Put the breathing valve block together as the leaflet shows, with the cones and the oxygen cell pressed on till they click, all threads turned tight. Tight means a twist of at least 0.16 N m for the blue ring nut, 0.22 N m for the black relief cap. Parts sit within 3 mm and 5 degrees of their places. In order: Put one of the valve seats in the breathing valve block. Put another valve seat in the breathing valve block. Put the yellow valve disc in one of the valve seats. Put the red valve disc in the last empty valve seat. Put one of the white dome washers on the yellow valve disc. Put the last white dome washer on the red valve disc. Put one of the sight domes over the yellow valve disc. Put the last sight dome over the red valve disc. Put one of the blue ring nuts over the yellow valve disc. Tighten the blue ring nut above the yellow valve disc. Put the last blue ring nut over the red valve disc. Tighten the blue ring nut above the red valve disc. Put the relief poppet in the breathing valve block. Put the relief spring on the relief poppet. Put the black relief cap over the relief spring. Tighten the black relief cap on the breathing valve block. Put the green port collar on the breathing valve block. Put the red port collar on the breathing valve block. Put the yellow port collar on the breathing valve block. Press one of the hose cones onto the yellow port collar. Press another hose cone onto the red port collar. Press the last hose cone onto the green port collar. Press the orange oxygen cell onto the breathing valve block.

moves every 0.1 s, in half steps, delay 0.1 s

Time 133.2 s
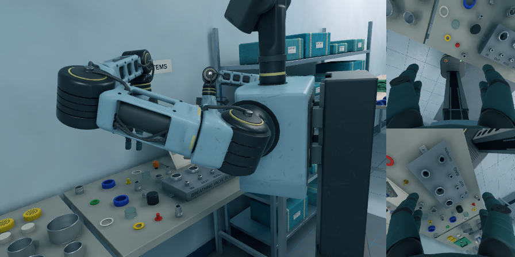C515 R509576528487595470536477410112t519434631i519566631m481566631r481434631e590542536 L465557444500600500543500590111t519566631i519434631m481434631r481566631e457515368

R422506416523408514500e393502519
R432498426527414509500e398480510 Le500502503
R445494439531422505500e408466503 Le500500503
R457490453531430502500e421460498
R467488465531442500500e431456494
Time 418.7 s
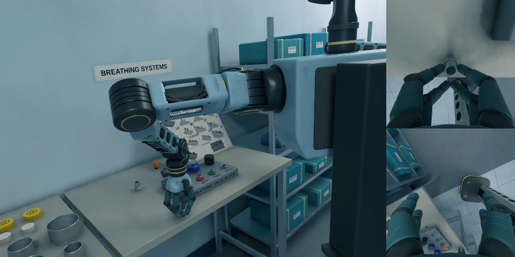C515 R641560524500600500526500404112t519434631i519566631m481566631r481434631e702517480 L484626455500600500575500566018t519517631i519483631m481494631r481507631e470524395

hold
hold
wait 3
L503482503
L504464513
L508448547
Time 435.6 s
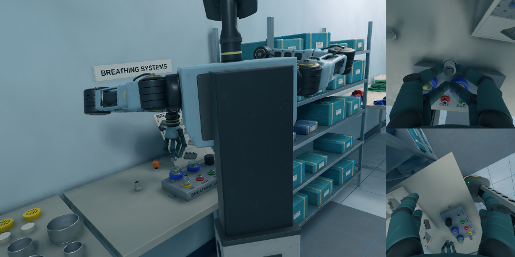C515 R580560558500600500526500403112t519434631i519566631m481566631r481434631e641517513 L480602530500600501557499582016t518514631i519482631m481493630r481504629e416532491

L595470411499426499500
L596484409499428499500
L591512412499434499500
L581538422499442499500
L556552445499458499500
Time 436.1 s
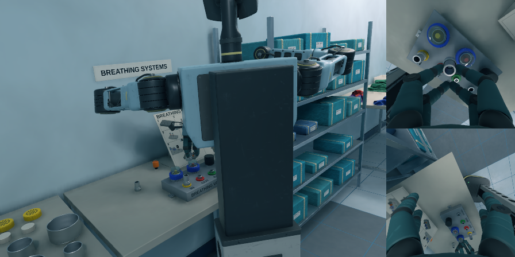C515 R580560558500600500526500403112t519434631i519566631m481566631r481434631e641517513 L499599513500600501509500600016t518514631i519482631m481493630r481504629e425537501

L531548468499474499500
L511532486
hold
hold
hold
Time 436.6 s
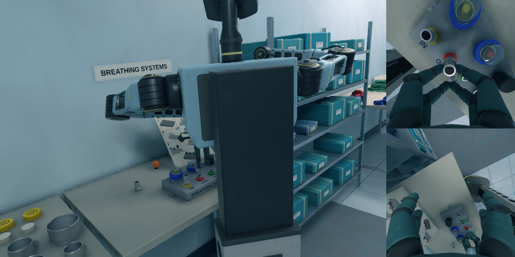C515 R580560558500600500526500403112t519434631i519566631m481566631r481434631e641517513 L505606507500600500494500600016t518514631i519482631m481493630r481504629e429542503

hold
L501508499
L501516499500498500500
L501524499
L500524497
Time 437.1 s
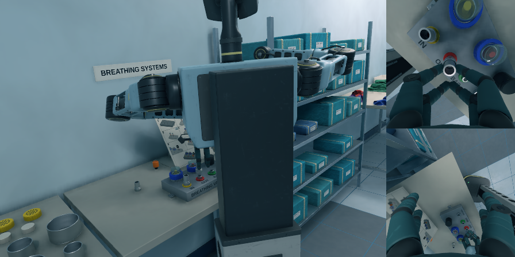C515 R580560558500600500526500403112t519434631i519566631m481566631r481434631e641517513 L505609507500600500493500600016t518514631i519482631m481493630r481504629e429543503

L500526497
L500524497
L499522499
L499516499
hold
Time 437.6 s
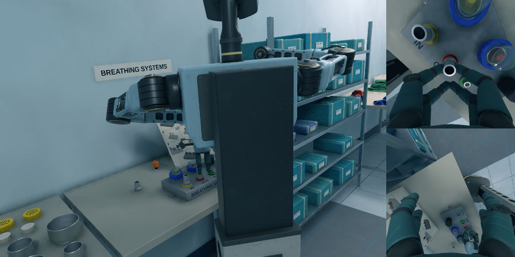C515 R580560558500600500526500403112t519434631i519566631m481566631r481434631e641517513 L505614507500600500493500600016t518514631i519482631m481493630r481504629e430545502

hold
hold
Lt500488495i500519492m500515492r500486492
Lt500476487i500536478m500532477r500469477
L500506497t500464475i500549457m500544456r500458455
L500512497t500463472i500551451m500545450r500456449
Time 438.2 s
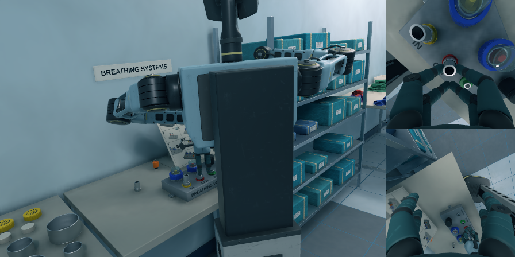C515 R580560558500600500526500403112t519434631i519566631m481566631r481434631e641517513 L505614507500600500493500600014t518513630i519483630m481494629r481503629e430546502

L500516497e503500503
L497520497t500464474r500457450
L497524497
L497528497t500464473i500551452
L497532497
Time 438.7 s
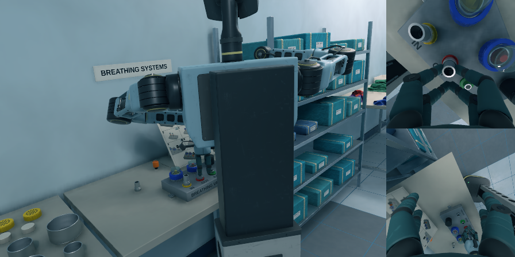C515 R580560558500600500526500403112t519434631i519566631m481566631r481434631e641517513 L505615507499600500493500600013t518512629i519483630m481494629r481503629e431545503

L497534497
L499532496
hold
hold
hold
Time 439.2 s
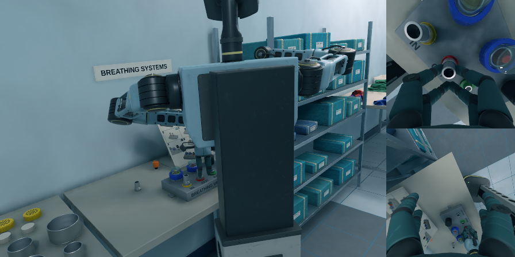C515 R580560558500600500526500403112t519434631i519566631m481566631r481434631e641517513 L505617508498600500493500600013t518512628i519483630m481494629r481503629e431546503

L497516497
L497506497
L497498497
L497492497
hold
L499494496
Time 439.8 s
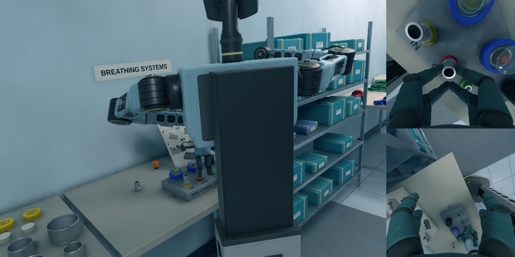C515 R580560558500600500526500403112t519434631i519566631m481566631r481434631e641518513 L505616508499600499493501600013t518512628i519483630m481494629r481503629e431546503

hold
hold
L499496496t501471482i500544467m500539465r500463465
Lt500489496i500518493m500516491r500485491
Lt500501500i500499500m500499500r500501500
Lt500503500i500497500m500497500r500503500
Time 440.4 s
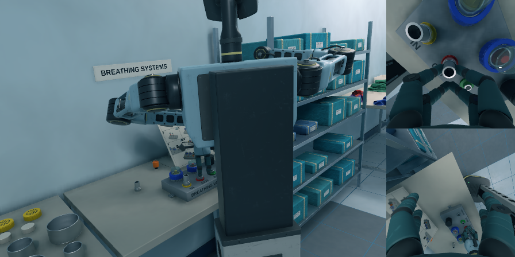C515 R580560558500600500526500403112t519434631i519566631m481566631r481434631e641517513 L505616508500600499493501600015t518513629i519482630m481493629r481503629e430546502

Lt500504500i500495500m500495500r500505500
Lt500508501i500492500m500488501r500515501
Lt500510501i500494500m500488501r500515501
Lt500506501i500500501m500490501r500513501
Lt501501501r500507501
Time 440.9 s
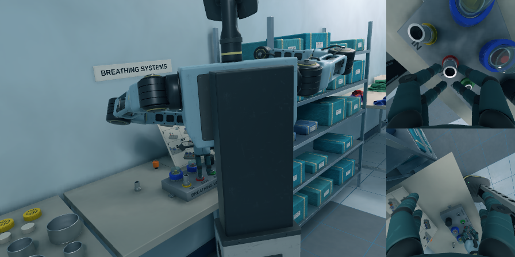C515 R580560558500600500526500403112t519434631i519566631m481566631r481434631e641517513 L505615507500600500493500600033t518524630i519474630m481482631r481517630e430545502

L499500496r500504501
L500496494m500498500
L498482493
L496464499t500502500i500497500m500496500r500503500
L476442513500498500500m500497500r500503500
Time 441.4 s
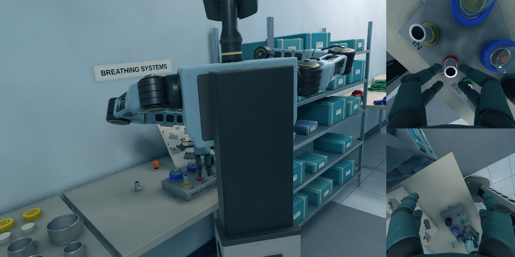C515 R580560558500600500526500403112t519434631i519566631m481566631r481434631e641517513 L505614507500600500493500600029t519523631i519477631m481477631r481522631e430545502

L451428533500496500500
L424432552500492500500
L406444565500490500500
L395458568500488500500
L386470565500486500500
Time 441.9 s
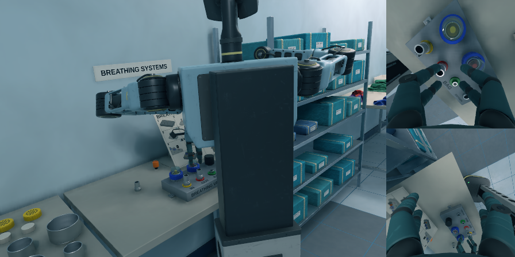C515 R580560558500600500526500403112t519434631i519566631m481566631r481434631e641517513 L492601516500600500488500599034t519525631i519474631m481475631r481525631e418535493

L381484551501486501500
L373500533501484501500
L371516509501484501500
L371532489501484501500
L378544468500486503500
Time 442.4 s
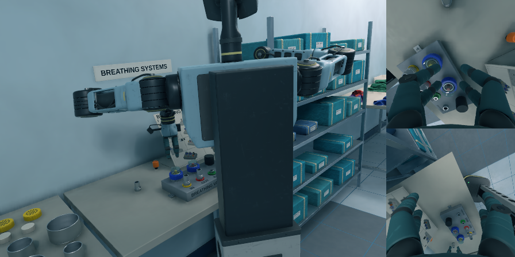C515 R580560558500600500526500403112t519434631i519566631m481566631r481434631e641517513 L467600525501600500478500597034t519525631i519474631m481475631r481525631e408532473

L383552457500486503500
L389558451500488503500
L396560449500490500500
L417554459500492500500
L446542470
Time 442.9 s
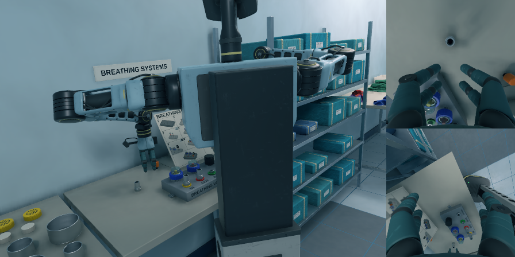C515 R580560558500600500526500403112t519434631i519566631m481566631r481434631e641517513 L443611516501600500469500595034t519525631i519474631m481475631r481525631e405530454

L473526485
L490510493500498503500
L499502499
hold
hold
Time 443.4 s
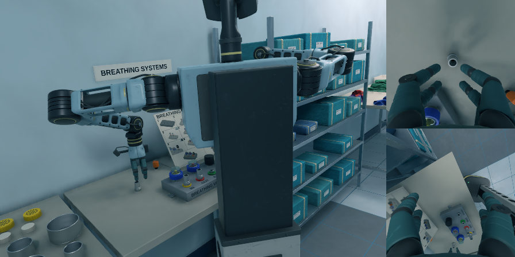C515 R580560558500600500526500403112t519434631i519566631m481566631r481434631e641517513 L438616514500600500467500594034t519525631i519474631m481475631r481525631e405530452

hold
L500510500
L499522504
L499536504
L500542503
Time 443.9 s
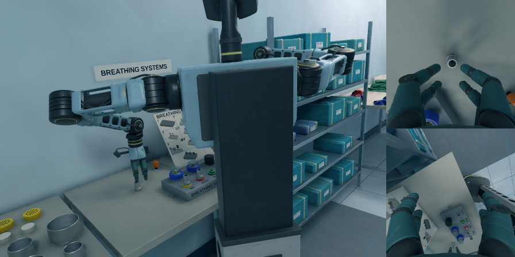C515 R580560558500600500526500403112t519434631i519566631m481566631r481434631e641517513 L437619515500600500467500594034t519525631i519474631m481475631r481525631e405531454

L500540500
L501534499
L501522499
hold
hold
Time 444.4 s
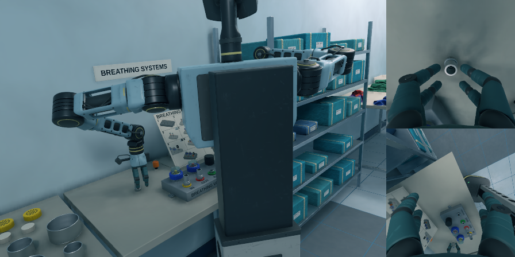C515 R580560558500600500526500403112t519434631i519566631m481566631r481434631e641517513 L437626515500600500467500594034t519525631i519474631m481475631r481525631e405533457

Lt500495500i500506500m500505500r500495500
hold
Lr500495500
Lt500495500i500506500m500505500r500495500
Li500506500m500505500r500495500
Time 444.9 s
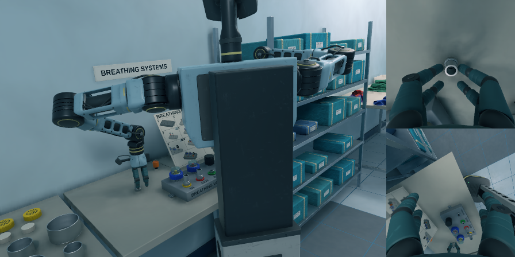C515 R580560558500600500526500403112t519434631i519566631m481566631r481434631e641517513 L437626515500600500467500594023t519520631i519480631m481480631r481520631e405533457

Lt500495500i500506500r500495500
Lt499500500i500503500m500505500r500495500
Lt500501500i500500499m500504500r500495500
Lm500504500r500495500
Lm500504500r500495500
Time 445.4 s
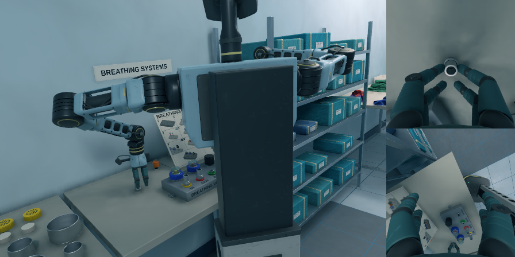C515 R580560558500600500526500403112t519434631i519566631m481566631r481434631e641517513 L437626515500600500467500594020t519519631i519482631m481486631r481513631e405533457

Li500501500m500504500r500495500
Lm500504500r500495500
Li500501500m500505500r500495500
Lr500495500
Lm500505500
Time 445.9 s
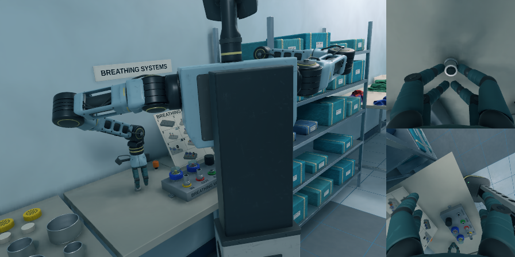C515 R580560558500600500526500403112t519434631i519566631m481566631r481434631e641517513 L437626515500600500467500594020t519519631i519482631m481492631r481506631e405533457

Lt500498499i500503499m500501499r500498499
Lt500495499i500508498m500506497r500494497
Lt500492497i500513495m500511494r500489494
Lt500491497i500514495m500512494r500488494
Lm500512494r500488494
hold
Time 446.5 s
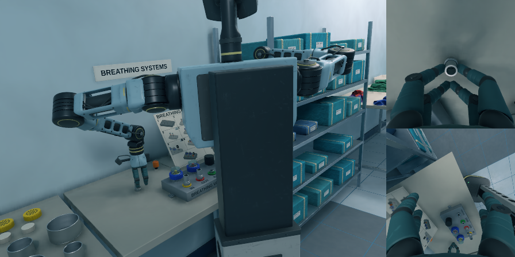C515 R580560558500600500526500403112t519434631i519566631m481566631r481434631e641517513 L437626515500600500467500594016t519517630i519484631m481493630r481505630e405533457

hold
L501482499500502500500
L504460499500504500500
L516426498500510500500
L530400498500518500500
L555392498500526500500
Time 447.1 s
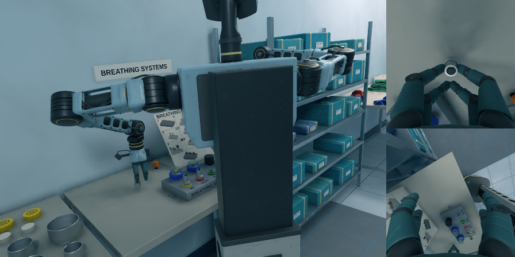C515 R580560558500600500526500403112t519434631i519566631m481566631r481434631e641517513 L439616515500600500472500596016t519517630i519484631m481493630r481505630e405531454

L579400499500532500500
L602420501500538500500e501498551
L616440501500540500500e507502576
L624458501500544500500e514508597
L630472498499544499500e524512613
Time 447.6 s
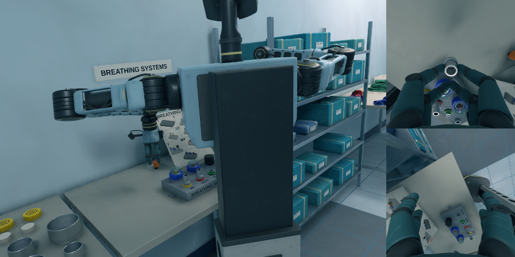C515 R580560558500600500526500403112t519434631i519566631m481566631r481434631e641517513 L459600515500600500498500600016t519517630i519484631m481493630r481505630e405530463

L634484499499546499500e535514625
L636492498499546499500e549512634
L636498498501544499500e566516633
L636502498501544499500
L634506499501542499500
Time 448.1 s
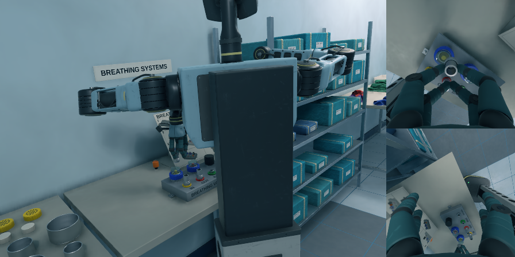C515 R580560558500600500526500403112t519434631i519566631m481566631r481434631e641517513 L487598515499600500530500595016t519517630i519484631m481493630r481505630e416533490

L634512499500538497500
L632522499500534497500
L624532498500530497500
L595538497501522499500
L561538498501516499500
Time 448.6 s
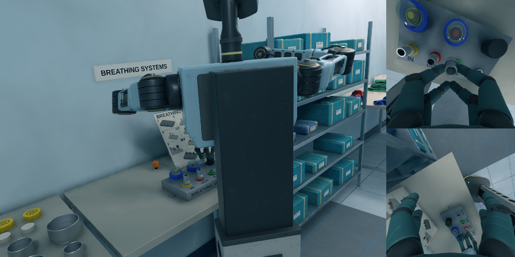C515 R580560558500600500526500403112t519434631i519566631m481566631r481434631e641517513 L514603515499600500552501585016t519517630i519484631m481493630r481505630e438539510

L527528498
hold
hold
hold
hold
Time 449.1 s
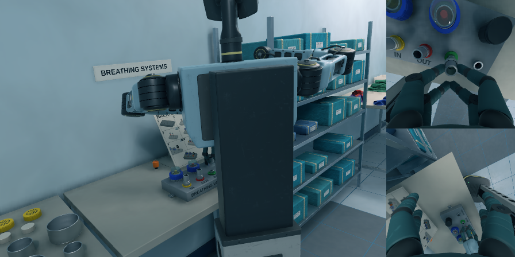C515 R580560558500600500526500403112t519434631i519566631m481566631r481434631e641517513 L517606515500600500555500583016t519517630i519484631m481493630r481505630e442542511

L497506500
L497516500
L497522500
L497524500
L499524499
L499524499
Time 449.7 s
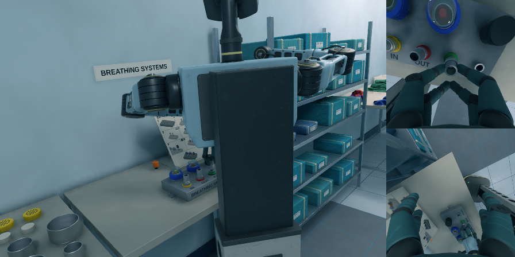C515 R580560558500600500526500403112t519434631i519566631m481566631r481434631e641517513 L517610516500600500555500583016t519517630i519484631m481493630r481505630e442543511

L500520497
L500516497
hold
hold
hold
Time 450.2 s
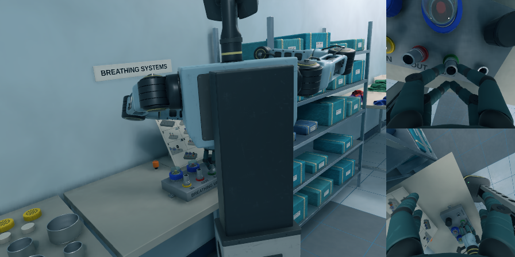C515 R580560558500600500526500403112t519434631i519566631m481566631r481434631e641517513 L517614516500600500555500583016t519517630i519484631m481493630r481505630e442545511

hold
Lt500482492i500528485m500525484r500474483
L497500497t500469482i500544467m500540465r500460463
L497504497t500462473i500550450m500547448r500454446
L499510499i500550449m500546447
L499516499r500455446
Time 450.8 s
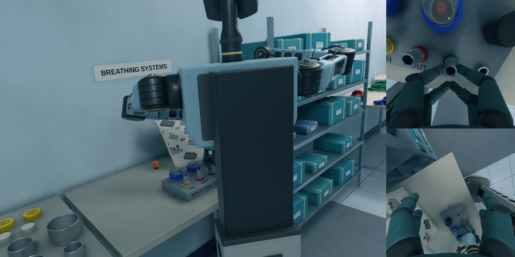C515 R580560558500600500526500403112t519434631i519566631m481566631r481434631e641517513 L517614516500600500555500583013t519515629i519485631m481495630r481503630e442545511

L499520499t499464475
L497524497
L497528497e501508499
L499532499e501508499
L497534497
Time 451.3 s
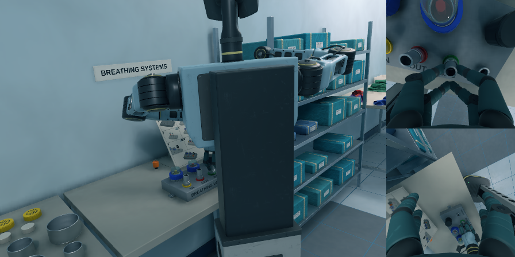C515 R580560558500600500526500403112t519434631i519566631m481566631r481434631e641517513 L517615516499600501555500583013t518514629i519485630m481495629r481503630e443545511

L497530497
hold
hold
hold
L497516497
L497506497
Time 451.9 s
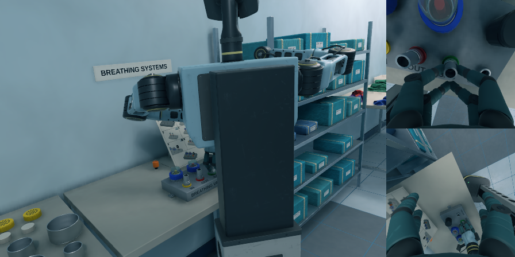C515 R580560558500600500526500403112t519434631i519566631m481566631r481434631e641517514 L517616516498600501555500583013t518514628i519485630m481495629r481503630e443545511

L497498497
L497492497
hold
L499494496
hold
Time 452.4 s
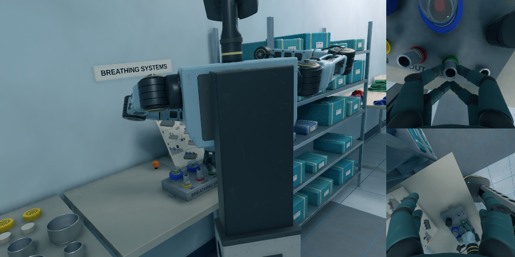C515 R580560558500600500526500403112t519434631i519566631m481566631r481434631e641517513 L517616516499600500555500583013t518515629i519485630m481495629r481503630e443545511

hold
Lt501471483i500544467m500540464r500460462
Lt500489496i500518493m500516491r500483491
Lt500501500i500499500m500499500r500501500
Lt500503500i500497500m500497500r500503500
Lt500504500i500495500m500496500r500505500
Lt500508501i500492500m500487500r500516500
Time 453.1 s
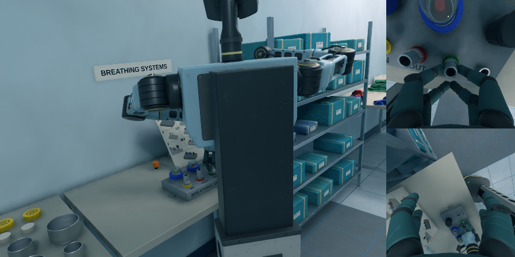C515 R580560558500600500526500403112t519434631i519566631m481566631r481434631e641517513 L517615516500600500555500583019t518518629i519482631m481492630r481506631e442545511

Lt500510501i500494500m500487500
Lt500506501i500498500m500489501r500513500
L499498499t500499501m500494501
L499482499r500503500
L493464499500498500500t500504500i500493500m500491500r500509500
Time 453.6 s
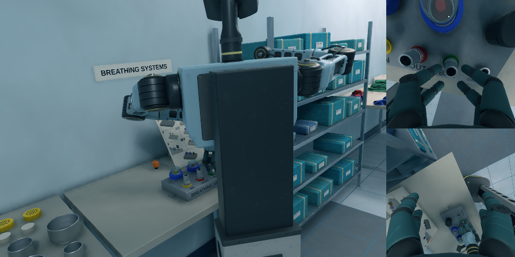C515 R580560558500600500526500403112t519434631i519566631m481566631r481434631e641517513 L517615516500600500555500583032t518525631i519477631m481479631r481522631e442545511

L467444496499494499500
L436436494497486497500m500493500
L404440490497480494500r500503500
L382454489497474494500
L371466486496470493500
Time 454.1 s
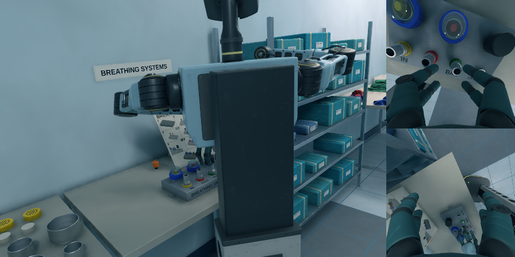C515 R580560558500600500526500403112t519434631i519566631m481566631r481434631e641517513 L507604515502600499548500587043t518530631i519470631m481471631r481530631e428538502

L368472489496466493500
L367476494494462492500
L367482499497460492500
L369488515497458492500
L373494530498458490500
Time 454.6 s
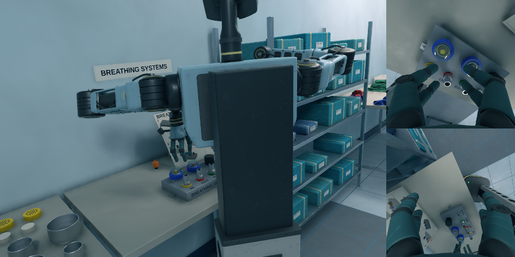C515 R580560558500600500526500403112t519434631i519566631m481566631r481434631e641517513 L480598514509600498525500597044t518530631i519470631m481470631r481530631e408532474

L383502554498456490500
L398510574498456490500
L418518593498456490500
L435524607501458490500e506504534
L452530615503460491500e514506558
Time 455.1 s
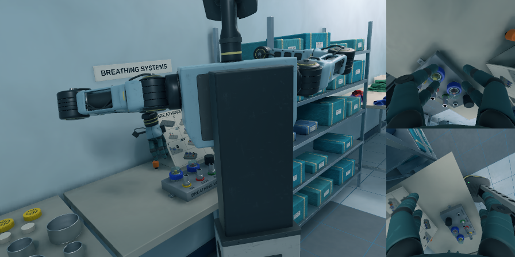C515 R580560558500600500526500403112t519434631i519566631m481566631r481434631e641517513 L458600528518598500493501600044t518530631i519470631m481470631r481530631e406531467

L465532619506460491500
L474536622504462493500
L479538622504464493500
L482542622504468493500
L483542618506472494500
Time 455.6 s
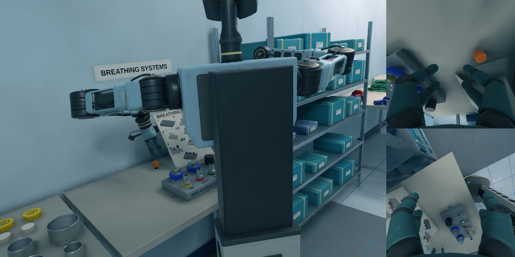C515 R580560558500600500526500403112t519434631i519566631m481566631r481434631e641517513 L450607554524597507467501594044t518530631i519470631m481470631r481530631e412535482

L487540594506480497500
L492532562504486499500
L498520531
L502508513
hold
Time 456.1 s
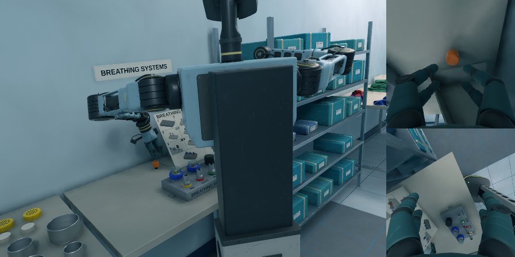C515 R580560558500600500526500403112t519434631i519566631m481566631r481434631e641517513 L448614570525596512455501589044t518530631i519470631m481470631r481530631e418539491

hold
hold
L504510499
L506522500
L506536500
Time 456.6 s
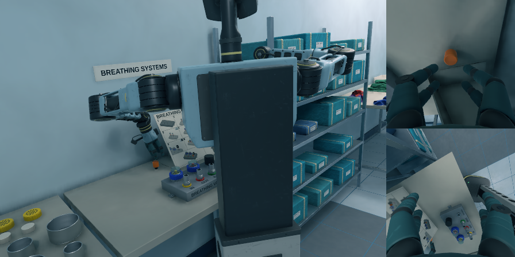C515 R580560558500600500526500403112t519434631i519566631m481566631r481434631e641517513 L449616570525596512455500589044t518530631i519470631m481470631r481530631e419539492

L503542500
L501542499
L500536497
L500522497
hold
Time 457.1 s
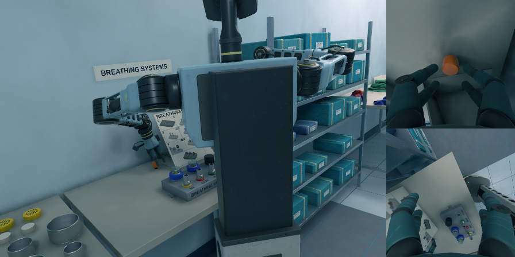C515 R580560558500600500526500403112t519434631i519566631m481566631r481434631e641517513 L449624570525596512455500589044t518530631i519470631m481470631r481530631e421543493

hold
Lt500496500i500504500m500505500r500495500
hold
L500500497t500496500i500504500m500505500
Lt500496500i500504500m500505500r500495500
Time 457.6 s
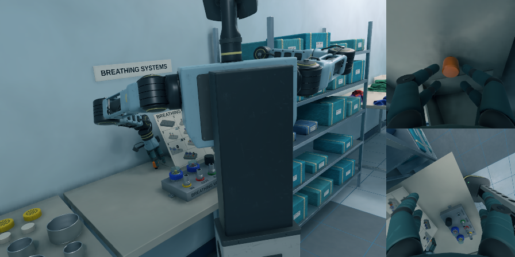C515 R580560558500600500526500403112t519434631i519566631m481566631r481434631e641517513 L449624570525596512455500589037t518527631i519473631m481474631r481526631e421543493

Lt500496500i500504500m500505500r500495500
Lt500496500i500504500m500505500
Lt500496500i500504500m500505500r500496500
L501498499t500496500i500504500m500505500r500496500
Lt500499500i500504500m500505500r500496500
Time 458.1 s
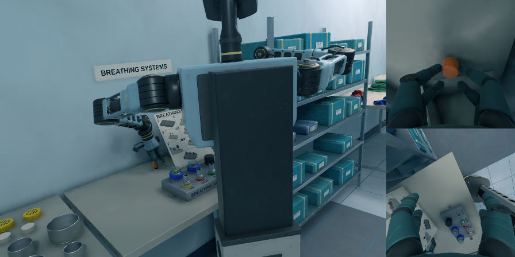C515 R580560558500600500526500403112t519434631i519566631m481566631r481434631e641517513 L449624570525596512455500589027t518521631i519477631m481481631r481520631e421543493

Lt501501500i500499500m500505500r500496500
Lm500505500r500496500
Lm500505500r500496500
Lm500505500r500496500
Lm500505500r500496500
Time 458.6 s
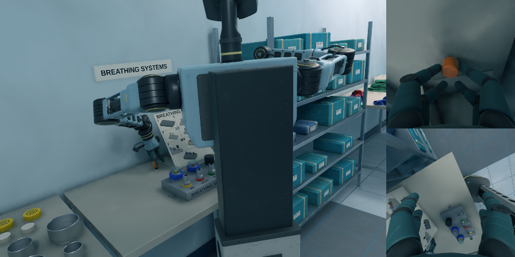C515 R580560558500600500526500403112t519434631i519566631m481566631r481434631e641517513 L449624570525596512455500589029t519522631i519476631m481488631r481514631e421543493

Lm500505500r500496500
Lm500505500r500498500
Lm500505500r500501500
Lt500497499i500505499m500504498r500497498
Lt500496500i500504500m500502500r500496500
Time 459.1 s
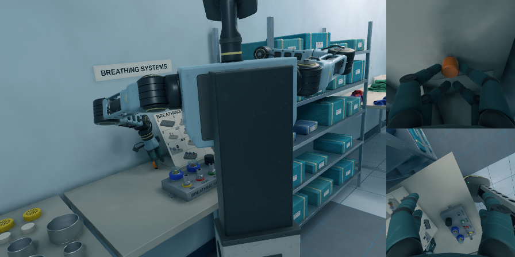C515 R580560558500600500526500403112t519434631i519566631m481566631r481434631e641517513 L449624570525596512455500589029t519522631i519477631m481495631r481512631e421543493

Li500505500
Lt500501501i500499500
Lr500496500
Lr500495500
Lt500496499i500505499m500505498r500496498
Lt500492498i500511498m500510496r500492496
Lt500490497i500515496m500515493r500488494
Lr500488494
